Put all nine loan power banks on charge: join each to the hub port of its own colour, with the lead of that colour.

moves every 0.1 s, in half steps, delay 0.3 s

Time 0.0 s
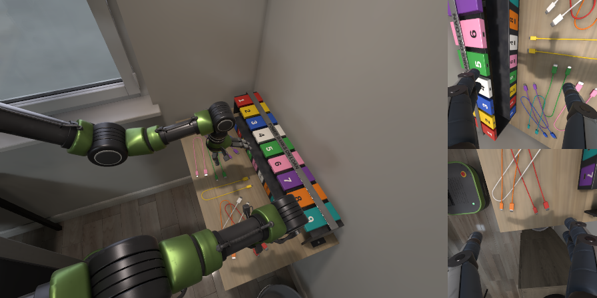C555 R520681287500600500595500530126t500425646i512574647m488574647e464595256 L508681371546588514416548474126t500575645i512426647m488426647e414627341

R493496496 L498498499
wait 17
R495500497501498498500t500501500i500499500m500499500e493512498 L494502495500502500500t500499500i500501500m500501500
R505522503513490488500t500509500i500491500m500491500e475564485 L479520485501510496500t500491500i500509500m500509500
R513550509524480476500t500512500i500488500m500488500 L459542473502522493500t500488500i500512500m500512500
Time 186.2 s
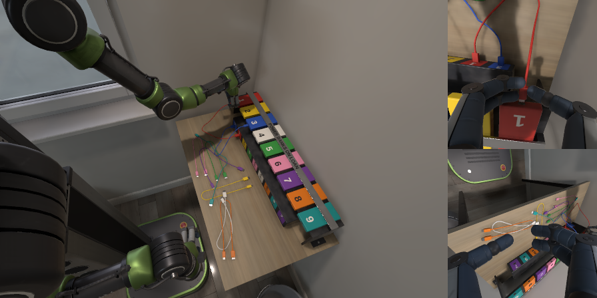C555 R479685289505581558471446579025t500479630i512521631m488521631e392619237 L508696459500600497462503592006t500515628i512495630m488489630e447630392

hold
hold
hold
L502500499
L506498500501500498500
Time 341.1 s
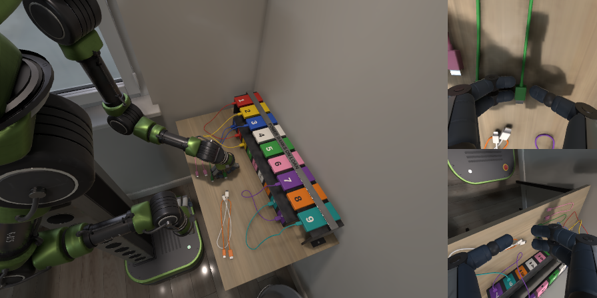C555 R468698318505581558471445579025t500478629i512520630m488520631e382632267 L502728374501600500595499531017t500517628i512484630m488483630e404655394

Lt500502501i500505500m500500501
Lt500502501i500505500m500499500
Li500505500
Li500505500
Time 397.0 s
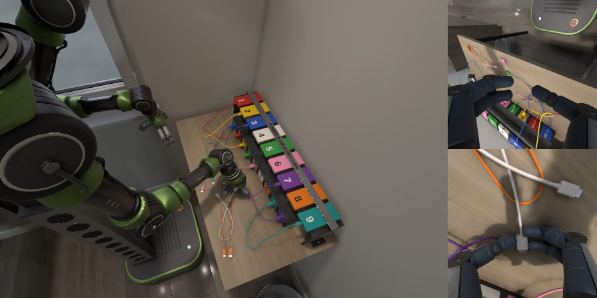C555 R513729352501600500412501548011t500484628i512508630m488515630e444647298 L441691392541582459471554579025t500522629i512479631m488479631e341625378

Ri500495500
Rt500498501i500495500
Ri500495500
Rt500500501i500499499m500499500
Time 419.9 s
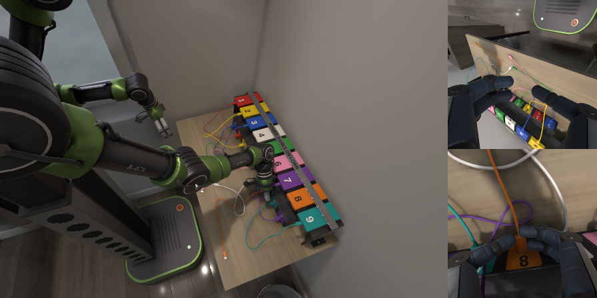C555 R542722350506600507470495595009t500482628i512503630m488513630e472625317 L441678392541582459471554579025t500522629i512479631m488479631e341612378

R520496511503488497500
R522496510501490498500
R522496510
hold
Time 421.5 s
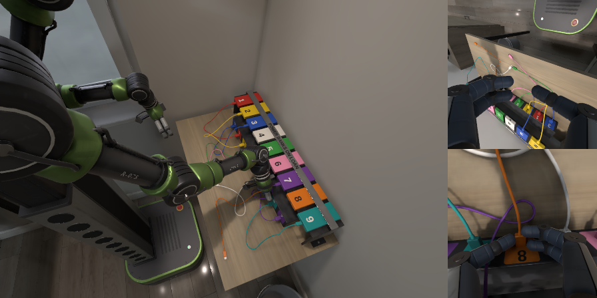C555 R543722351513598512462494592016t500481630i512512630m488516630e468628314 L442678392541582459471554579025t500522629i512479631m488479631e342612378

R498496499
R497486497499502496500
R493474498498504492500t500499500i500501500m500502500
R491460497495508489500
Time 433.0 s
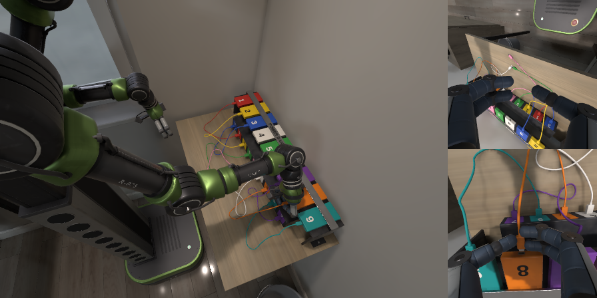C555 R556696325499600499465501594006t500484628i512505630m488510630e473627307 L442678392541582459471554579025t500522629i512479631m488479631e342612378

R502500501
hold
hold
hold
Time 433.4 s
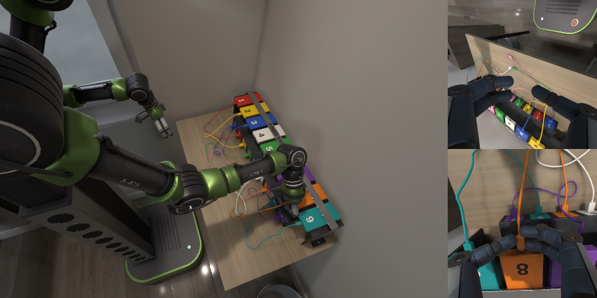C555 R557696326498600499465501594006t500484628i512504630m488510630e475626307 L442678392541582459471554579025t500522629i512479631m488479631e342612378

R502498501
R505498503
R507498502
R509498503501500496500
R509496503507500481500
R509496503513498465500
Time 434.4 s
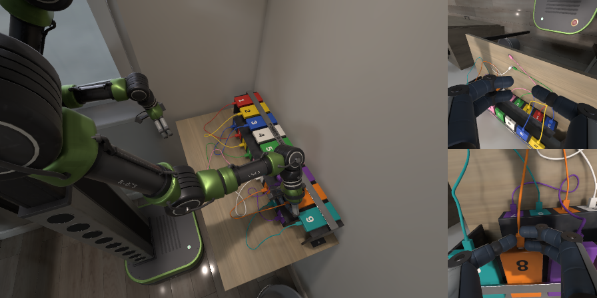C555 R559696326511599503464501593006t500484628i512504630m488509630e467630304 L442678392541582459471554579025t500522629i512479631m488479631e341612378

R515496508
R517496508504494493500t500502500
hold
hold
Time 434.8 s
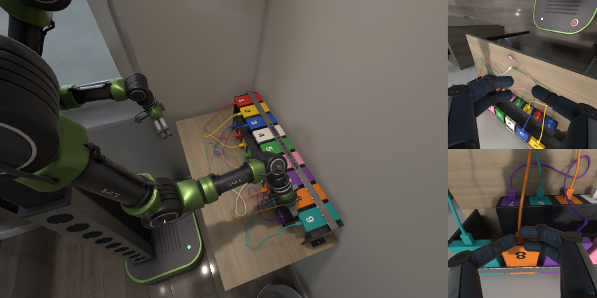C555 R560695327531594513459501591004t500484628i512504629m488508629e458633300 L441678392541582459471554579025t500522629i512479631m488479631e341612378

hold
R508496506
R501496504
R499496502t500500499i500502500m500502501
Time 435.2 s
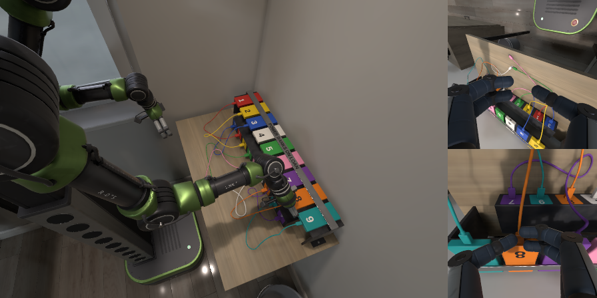C555 R560695327532594514457501590004t500485628i512504630m488508629e457633299 L441678392541582459471554579025t500522629i512479631m488479631e341612378

R496496501t500500501i500507501m500505502
Rt500496501i500514501m500511502
Rt500495501i500515501
Rt500495500i500512500
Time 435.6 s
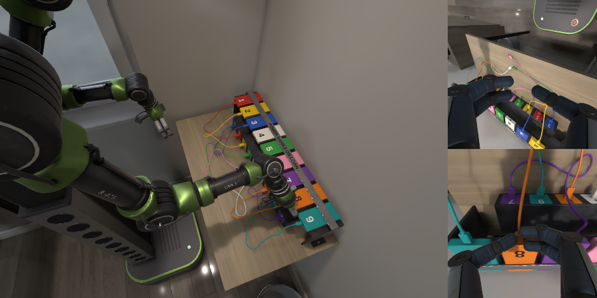C555 R560695327533593514457501590006t500484629i512505629m488509629e456633299 L442678392541582459471554579025t500522629i512479631m488479631e342612378

R498500499t500497500i500505500
Rt500499500
R498498499499502502500
R498486499495504512500t500501500
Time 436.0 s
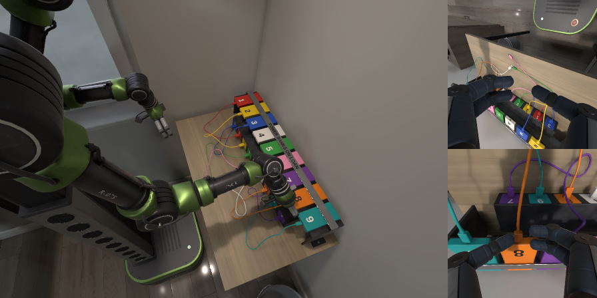C555 R560695327533593514457501590023t500479629i512519630m488519631e456633299 L442678392541582459471554579025t500522629i512479631m488479631e342612378

R498472499491508526500t500499500i500501500m500502500
R498458501486514537500
R498454501484516544500t500499500
R498464501487512535500
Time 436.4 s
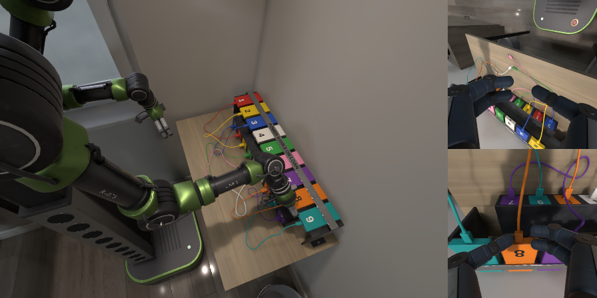C555 R559693327527596511459501591023t500479629i512519630m488519631e459633300 L442678392541582459471554579025t500522629i512479631m488479631e342612378

hold
hold
hold
hold
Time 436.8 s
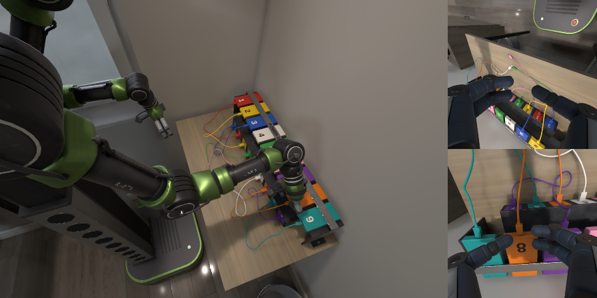C555 R559687327507600503466500594025t500478629i512520630m488521631e470629305 L442678392541582459471554579025t500522629i512479631m488479631e341612378

R498498499
hold
R481496499502500501500 L505502494501492502500
R444494496509500502500 L513508488503480503500
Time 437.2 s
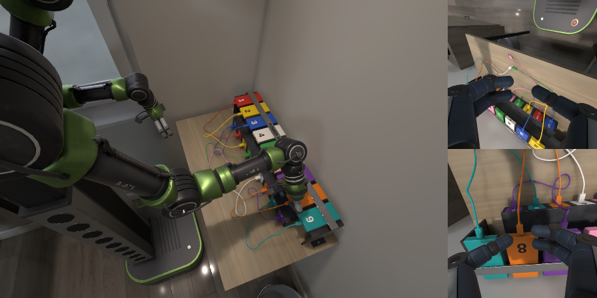C555 R558687327507600502466500594025t500478629i512520630m488521631e470628306 L442678392541582459471554579025t500522629i512479631m488479631e341612378

R406490492517502501500 L523514481506466507500
R380486489523502501500 L531516476507456508500
R367484489525502501500 L537520470507446510500
R366486490526502503500 L544522466508440512500
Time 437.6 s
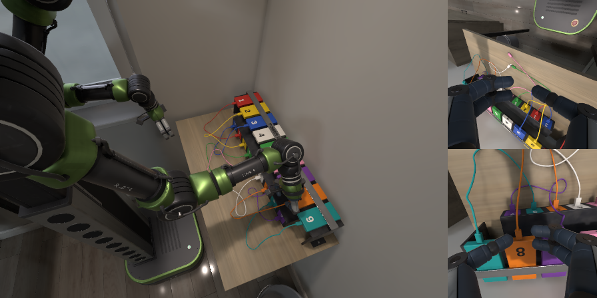C555 R551686326506600507466496594025t500478629i512520630m488521631e463631302 L444680391543583465462552577025t500522629i512479631m488479631e341614389

R366488490526502503500 L549526463506434515500
R365488488526502503500 L553526461505430517500
R364488486526502503500 L555528461500428515500
R363486488526502503500 L555528461494428508500
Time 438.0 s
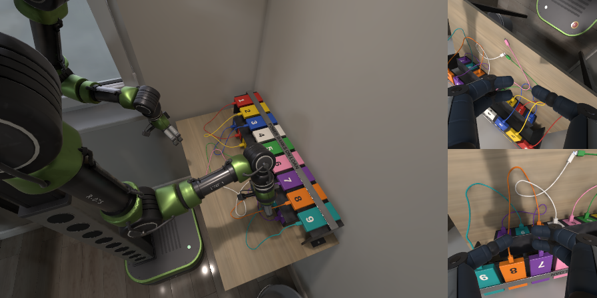C555 R527684325506597522468481593025t500478629i512520630m488521631e441635292 L451684386546587484435545561025t500522629i512479631m488479631e355622408

R363486488526502503500 L553530461488428503500
R363486488526502503500 L552528464486428502500
R363486488528502502500 L552526466485428506500
R365488488528502502500 L553526468485428513500
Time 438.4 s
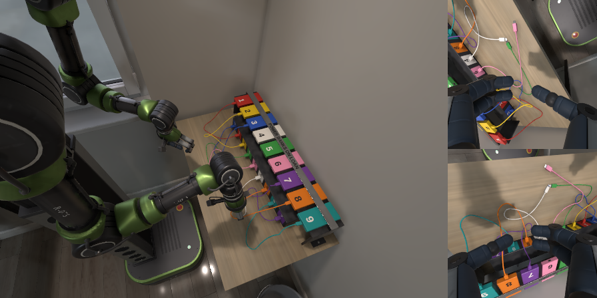C555 R504681323505593537469466589025t500478629i512520630m488521631e418632281 L461689379543590502412541525025t500522629i512479631m488479631e372630406

R370490484526502503500 L553526468485430519500
R383492478523502501500 L555526467486432523500
R411494480517502501500 L555526467487432527500
R449498488511500501500 L557528467490434530500
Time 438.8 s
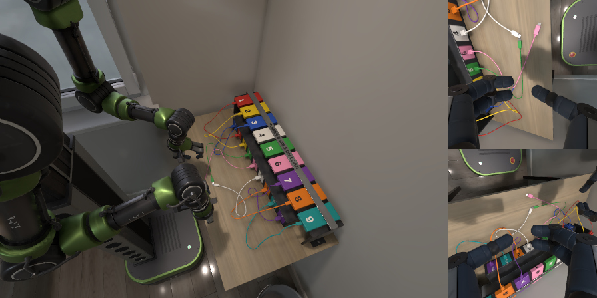C555 R480679321505586551471452583025t500478629i512520630m488521631e395622269 L471694373534593511408536482025t500522629i512479631m488479631e387634400

L557530467488434529500
R498500501 L557530468485432521500
L554534470483430513500
L550536471483430507500
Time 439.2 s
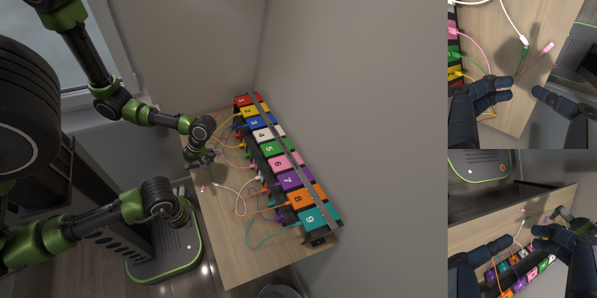C555 R468678319505581558471446579025t500478629i512520630m488521631e383613265 L480699367512598514419518444025t500522629i512479631m488479631e405635393

L544542472482430503500
L539546476482428501500
L530554483485440498500
L519558488489462499500
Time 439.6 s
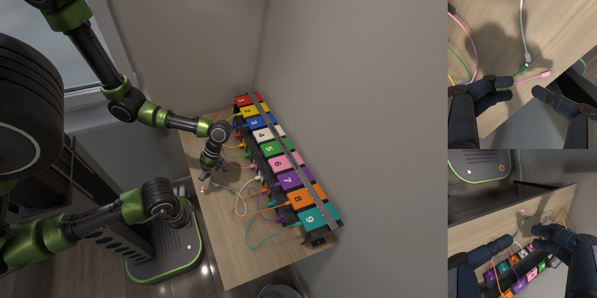C555 R469678319504581558471446579025t500478629i512520630m488521631e383613266 L489706362501600507450506414025t500522629i512479631m488479631e415634391

L509550495495484497500
hold
L500510500
hold
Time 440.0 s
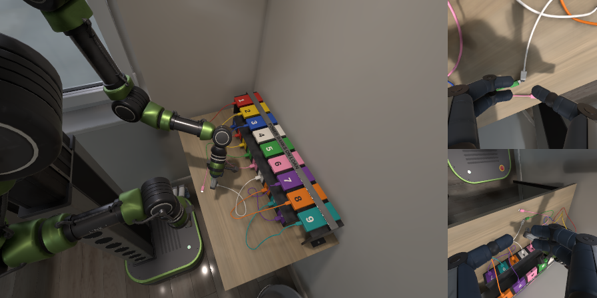C555 R468678319504581558471446579025t500478629i512520630m488521631e383613266 L494716359499600500476500403025t500522629i512479631m488479631e418634391

hold
hold
hold
L498514501
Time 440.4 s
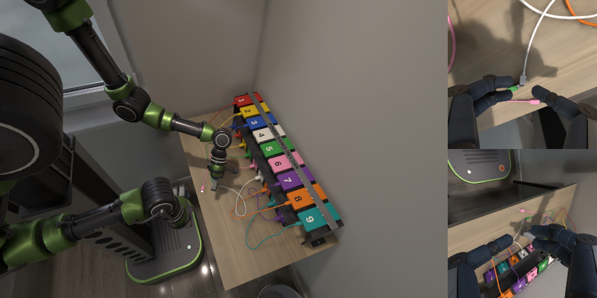C555 R468678319504581558471446579025t500478629i512520630m488521631e383613266 L494717359500600500476500403025t500522629i512479631m488479631e418634391

L498528501500502500500
L498538501
L498540501500504500500
L498540501
L498536501
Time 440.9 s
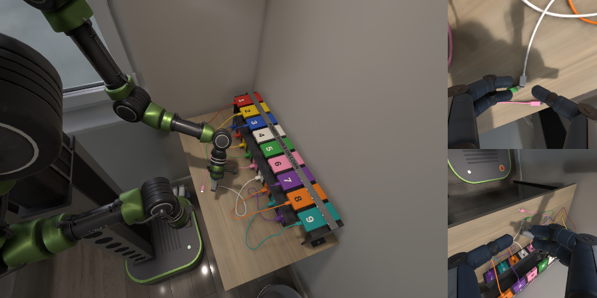C555 R468678319504581558471446579025t500478629i512520630m488521631e383613266 L494720359500600500475500403025t500522629i512479631m488479631e419633391

L498532501
L498526499
L500516500
Lt500497501i500504500m500504500
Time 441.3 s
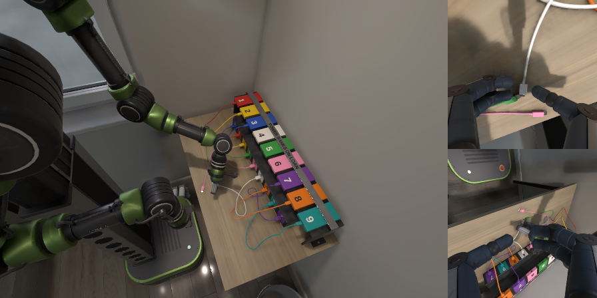C555 R468678319504581558471446579025t500478629i512520630m488521631e383613266 L494727359500600500474500404025t500522629i512479631m488479631e423633390

Li500505500m500505500
hold
Lt500497501i500505500m500505500
Lt500497502i500504501m500504501
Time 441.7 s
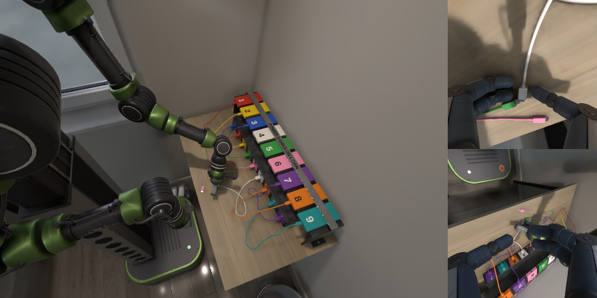C555 R468678319505581558471446579025t500478629i512520630m488521631e383613266 L494728359500600499473499404022t500520628i512481630m488480630e424632390

L497508503i500504501m500504501
Lt500497502i500504501m500504501
Lt500497501i500505500m500505500
Lt500497501i500505500m500505500
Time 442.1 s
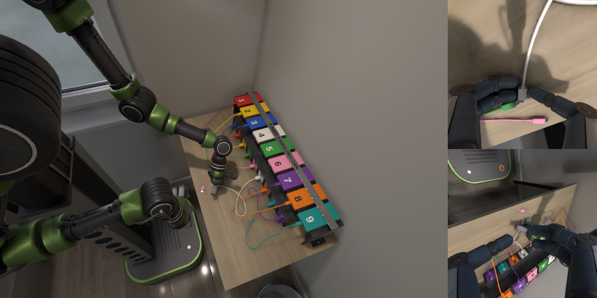C555 R468678319504581558471446579025t500478629i512520630m488521631e383613266 L494729358500600499474499404013t500516628i512486630m488486630e424632390

Lt500502501i500505500m500499500
Li500505500m500499500
Li500505500
Li500505500
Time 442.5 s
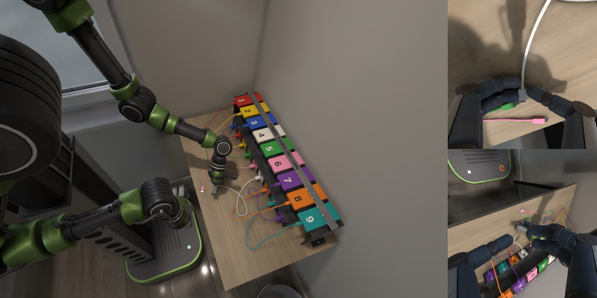C555 R468678319504581558471446579025t500478629i512520630m488521631e383613266 L494728358500600499474499404007t500514628i512491631m488489631e424632390

Li500505500
Li500505500
Lt500502501i500505500
Lt500501501i500501500m500501500
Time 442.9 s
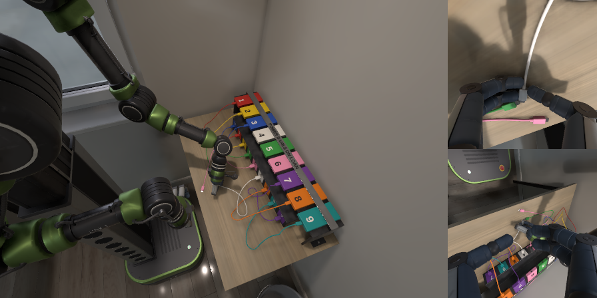C555 R468678319504581558471446579025t500478629i512520630m488521631e383613266 L494728359500600499474500404007t500516628i512494630m488488630e424632390

Lt500498500i500502499m500502499
Lm500503499
Lt500497500i500502499
hold
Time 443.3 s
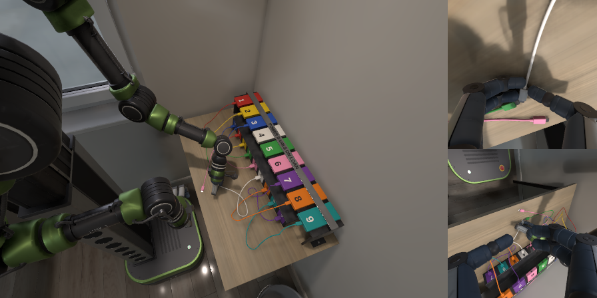C555 R468678319504581558471446579025t500478629i512520630m488521631e383613266 L494729359500600499474500404007t500516628i512496630m488488630e424632390

hold
L496502501
L496494501
L496488501
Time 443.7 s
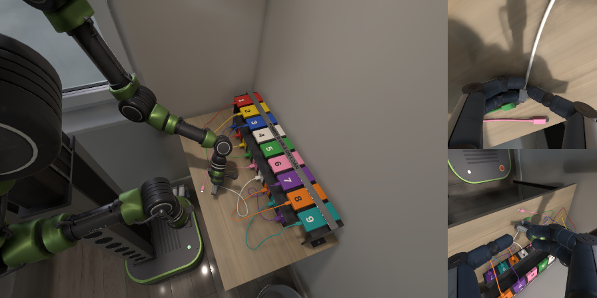C555 R468678319504581558471446579025t500478629i512520630m488521631e383613266 L494729359500600499474500404006t500515627i512496630m488489630e424632390

L496482501
L498476501i500503498m500503499
L498472501t500497499
L504462501500508500500
L509452503500518500500i500504498
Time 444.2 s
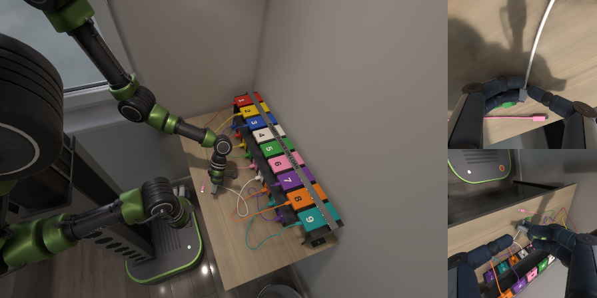C555 R468678319504581558471446579025t500478629i512520630m488521631e383613266 L494727359500600500474500404006t500515628i512495631m488489630e422633390

L516444506500536500500
L517446508500552500500
L515450510500564500500
L514454513500570500500
